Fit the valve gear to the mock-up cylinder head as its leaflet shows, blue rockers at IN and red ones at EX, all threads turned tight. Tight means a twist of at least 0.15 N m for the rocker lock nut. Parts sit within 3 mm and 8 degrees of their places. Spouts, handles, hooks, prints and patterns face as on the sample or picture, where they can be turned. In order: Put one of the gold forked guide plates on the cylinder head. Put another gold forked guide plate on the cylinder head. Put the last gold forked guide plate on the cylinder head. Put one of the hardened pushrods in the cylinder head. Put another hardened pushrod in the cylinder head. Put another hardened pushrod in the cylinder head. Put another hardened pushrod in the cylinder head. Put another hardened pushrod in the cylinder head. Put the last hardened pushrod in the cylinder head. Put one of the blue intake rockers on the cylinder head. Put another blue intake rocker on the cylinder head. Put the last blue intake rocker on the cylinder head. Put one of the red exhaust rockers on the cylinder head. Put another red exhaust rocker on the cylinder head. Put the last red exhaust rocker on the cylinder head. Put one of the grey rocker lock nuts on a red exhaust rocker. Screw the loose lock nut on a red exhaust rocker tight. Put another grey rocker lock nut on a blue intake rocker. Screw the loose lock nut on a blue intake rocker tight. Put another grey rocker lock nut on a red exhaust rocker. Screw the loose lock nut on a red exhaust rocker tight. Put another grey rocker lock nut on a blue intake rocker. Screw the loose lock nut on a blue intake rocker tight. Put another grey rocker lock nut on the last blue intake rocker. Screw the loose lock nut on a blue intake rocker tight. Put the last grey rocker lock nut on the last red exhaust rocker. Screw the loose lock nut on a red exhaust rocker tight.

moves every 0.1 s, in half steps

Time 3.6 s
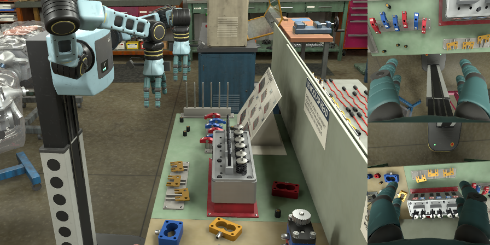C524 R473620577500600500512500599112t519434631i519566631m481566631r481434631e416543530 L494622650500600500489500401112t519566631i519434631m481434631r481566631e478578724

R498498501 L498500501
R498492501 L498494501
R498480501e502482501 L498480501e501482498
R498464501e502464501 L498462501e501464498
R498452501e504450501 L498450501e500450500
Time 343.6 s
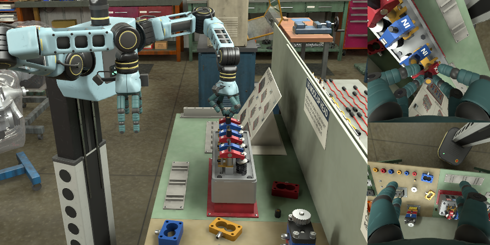C524 R461610508500600500496500600112t519434631i519566631m481566631r481434631e388555486 L534651611495600494426500568026t519521609i519479609m481485631r481513632e516576686

L491498510499576502500m500505499r500497499
Lm500508499r500494499
L497500503500516500500m500512498r500492498
L498500501r500488497
Lm500515496r500485495
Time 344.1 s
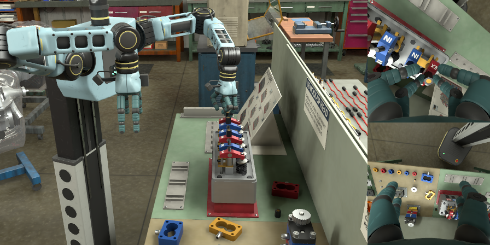C524 R461610508500600500496500600112t519434631i519566631m481566631r481434631e388555486 L533651612492600496453500588026t519521609i519479609m481486633r481515632e516576686

Lm500517493r500483493
Lm500504497r500496497
Lm500500497r500500497
Lm500496498r500505498
Lm500493499r500507499
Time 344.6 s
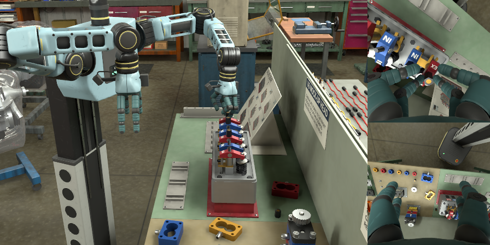C524 R461610508500600500496500600112t519434631i519566631m481566631r481434631e388555486 L533651612492600496453500588026t519521609i519479609m481484631r481516631e516576685

Lm500491501r500508501
Lm500496501r500503501
Lm500500501r500499500
Lm500503500
Lm500502499r500498500
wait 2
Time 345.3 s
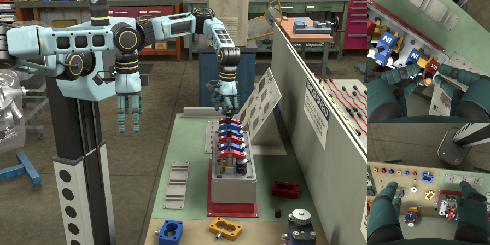C524 R461610508500600500496500600112t519434631i519566631m481566631r481434631e388555486 L533651612492600496453500588026t519521609i519479609m481480631r481520631e516576685

L501498496500460500500e501492496
L507496492500420500500
L512496489500378500500
L515498490500356500500
L519498493500346500500e501496496
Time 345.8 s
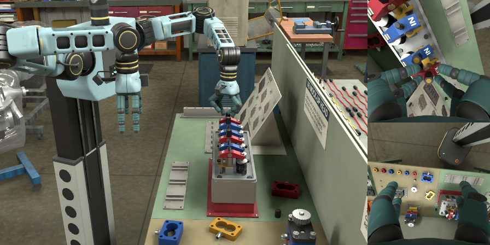C524 R461610508500600500496500600112t519434631i519566631m481566631r481434631e388555486 L536651610496600493409499542026t519521609i519479609m481480631r481520631e516575685

L521500498500340500500e502494494
L522500502501338498500e501492496
L521498506501338498500e501496496
L518498511501338498500e501496498
L516498517500338500500e501498496
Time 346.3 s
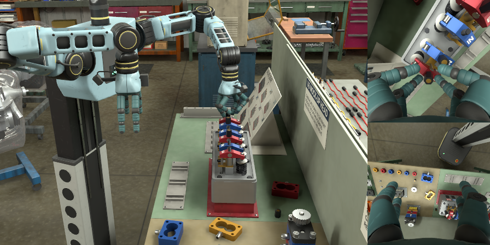C524 R461610508500600500496500600112t519434631i519566631m481566631r481434631e388555486 L540651611505600494421500438026t519521609i519479609m481480631r481520631e516574685

L513500520500338500500e501496498
L510500524501338498500e501496498
L503498524501338498500e501496498
L497498524501338498500e501496498
L493498525501338498500e500496500
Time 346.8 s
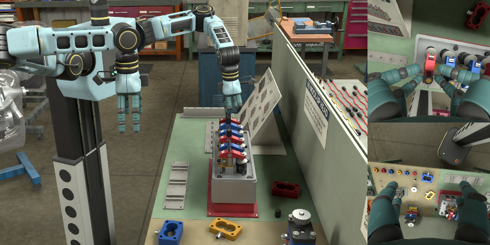C524 R461610508500600500496500600112t519434631i519566631m481566631r481434631e388555486 L542651616508600501521500402026t519521609i519479609m481480631r481520631e516573685

L487500523500338500500
L484500520500338500500
L479500515500338500500
L478500510502348501500e504502493
L479498507502364501500e501496496
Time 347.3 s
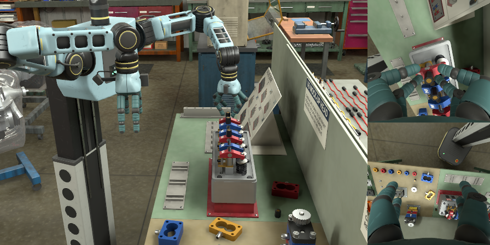C524 R461610508500600500496500600112t519434631i519566631m481566631r481434631e388555486 L539651619502600508596500473026t519521609i519479609m481480631r481520631e516574685

L484498504502406501500
L491498504500446500500
hold
L498500501
hold
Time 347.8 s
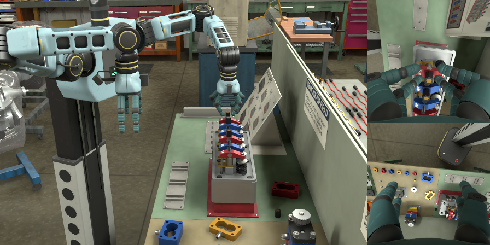C524 R461610508500600500496500600112t519434631i519566631m481566631r481434631e388556486 L537651619500600508600500505026t519521609i519479609m481480631r481520631e516574685

hold
Lm500509500r500491500
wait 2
Lm500506500r500493499
Lm500509498r500489497
Lm500512497r500486495
Lm500515495r500483493
Lm500517493r500482492
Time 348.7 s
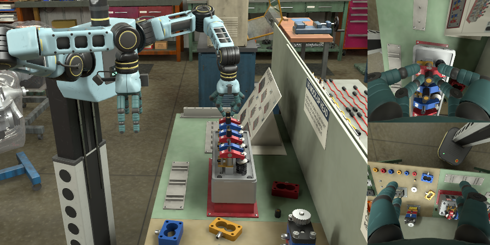C524 R461610508500600500496500600112t519434631i519566631m481566631r481434631e388556486 L537651619500600508600500505026t519521609i519479609m481487632r481514632e516574685

Lm500518492
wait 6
L504502501500536500500
L510502501500576500500
L515502498500616500500
L519500493501642498500e504500495
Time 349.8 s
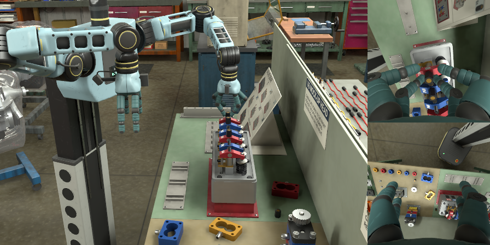C524 R461610508500600500496500600112t519434631i519566631m481566631r481434631e388555486 L539651619503600507594500465026t519521609i519479609m481487632r481514632e516574685

L518500489501654498500e501494498
L517500484501660498500e501494496
L512502481500662500500e500498500
L508500479500662500500e499500502
L502500478498662499500e499500502
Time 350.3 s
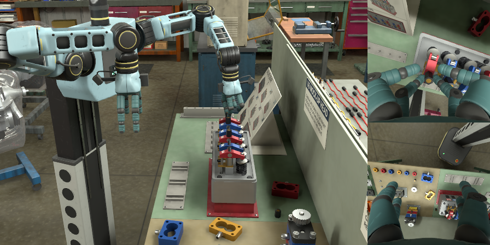C524 R461610508500600500496500600112t519434631i519566631m481566631r481434631e388555486 L542651615508600501512500401026t519521609i519479609m481486632r481514632e516573685

L496500478498662499500
L492500479498662499500
L487502480498662499500
L482500482498662499500
L479500488498662499500e500500500
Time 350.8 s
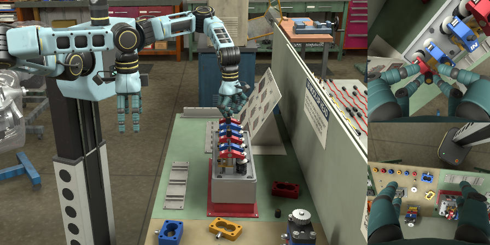C524 R461610508500600500496500600112t519434631i519566631m481566631r481434631e388555486 L540651611504600493416500445026t519521609i519479609m481486632r481514632e516574685

L476500491498662499500
L474502497500662500500
L475500501500662500500
L475500507499660502500
L478500510499650502500e501500496
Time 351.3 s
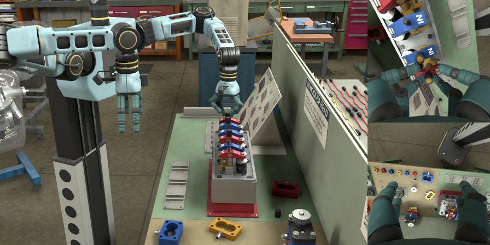C524 R461610508500600500496500600112t519434631i519566631m481566631r481434631e388555486 L535651611496600493413500550026t519521609i519479609m481486632r481514632e516575685

L482500513499632502500
L489500509500592500500
hold
Lm500503498r500495498
Lm500505497r500492497
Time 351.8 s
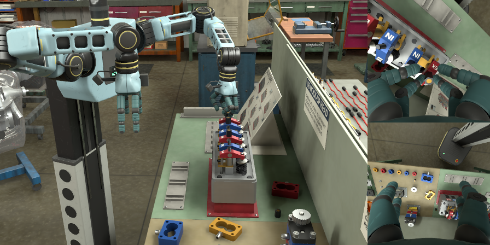C524 R461610508500600500496500600112t519434631i519566631m481566631r481434631e388556486 L534651612493600496448500585026t519521609i519479609m481486632r481515632e516575685

L498500501m500508496r500488496
Lm500512495r500485494
Lm500499498r500496497
Lm500495498r500499498
Lm500492499r500502498
Lm500491500r500504500
Lm500497501r500506501
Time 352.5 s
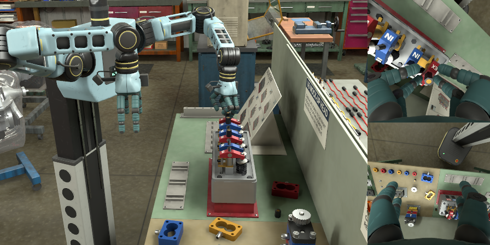C524 R461610508500600500496500600112t519434631i519566631m481566631r481434631e388556486 L534651612493600496448500585026t519521609i519479609m481479630r481517631e516575685

Lm500502501r500505502
Lr500501501
Lr500499500
hold
Lr500499499
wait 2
L499488502
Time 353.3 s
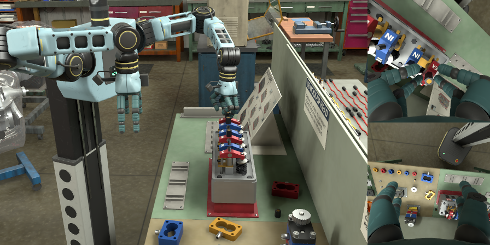C524 R461610508500600500496500600112t519434631i519566631m481566631r481434631e388556486 L534651612493600496448500585026t519521609i519479609m481480631r481519631e516575685

L499474504
L499460510500492500500
L499454518500478500500
L501466532500448500500
L504484545500420500500
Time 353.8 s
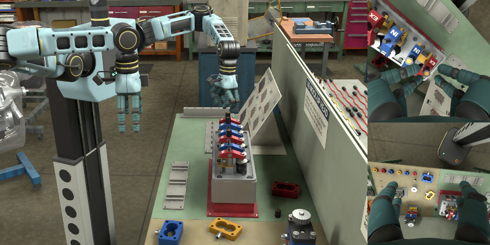C524 R461610508500600500496500600112t519434631i519566631m481566631r481434631e388556486 L534645614493600495439500580026t519521609i519479609m481481631r481519631e514574688

L507506556500400500500
L507520562500390500500e466512553
L508530567500388500500e461516555
L506534566500386500500e460514551
L506536566500386500500
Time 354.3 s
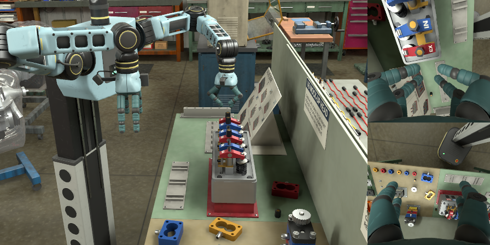C524 R461610508500600500496500600112t519434631i519566631m481566631r481434631e388555486 L536648626498600492402500519026t519521609i519479609m481481631r481519631e507576699

L506534564500386500500
L506534564500386500500
L506534564500386500500
L506536564500386500500
L506536564501386498500
